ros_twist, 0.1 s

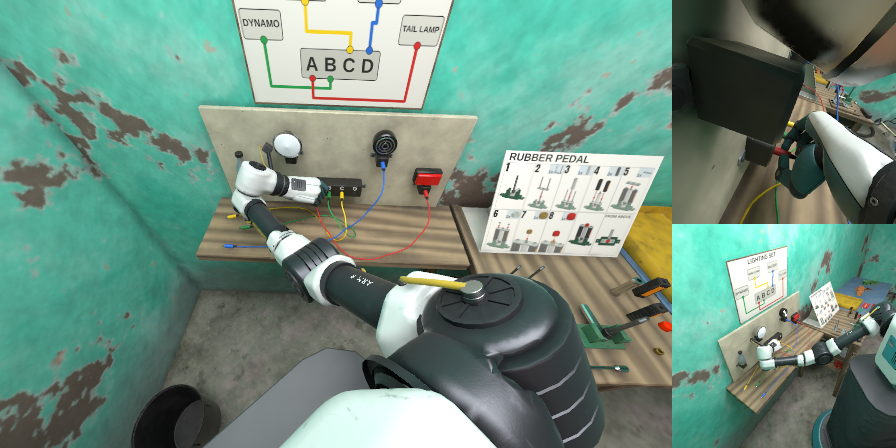R 540 -398 84, 10 -46 -88, -68 -68 27, 0, tips 16 35 106, 19 55 109, 7 46 62, -10 43 55, -22 42 51. Base. Head -41 48. Camera 73 -56 639, 48 -43 -77, -65 -76 3

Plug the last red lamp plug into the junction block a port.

twist: {linear: {x: -0.046, y: 0.040, z: 0.004}, angular: {x: 0.00, y: 0.00, z: 0.00}}
gripper: {position: 0.000}
thumb: {thumb_x: 0.000, thumb_y: 0.000, thumb_z: 0.000}
index: {index_x: 0.000, index_y: 0.000, index_z: 0.000}
middle: {middle_x: 0.000, middle_y: 0.000, middle_z: 0.000}
ring: {ring_x: 0.000, ring_y: 0.000, ring_z: 0.000}
little: {little_x: 0.000, little_y: 0.000, little_z: 0.000}
cmd_vel: {linear: {x: 0.000, y: 0.000}, angular: {z: 0.00}}
head: {pan: 0.00, tilt: 0.00}
